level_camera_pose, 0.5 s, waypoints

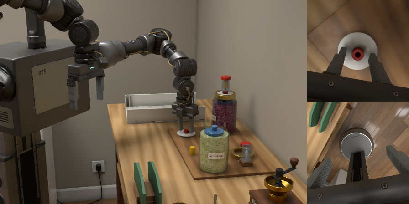R -203 417 1335, 0 100 0, -55 0 -84, 110. L 143 723 1894, 8 99 11, 79 0 -61, 46. Base. Camera 764, 0 30 95, 100 0 0
R449604584500600500445500416110 L536681724508599511579500439046 B500500500

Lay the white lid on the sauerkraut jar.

L536682724509599511579500439016
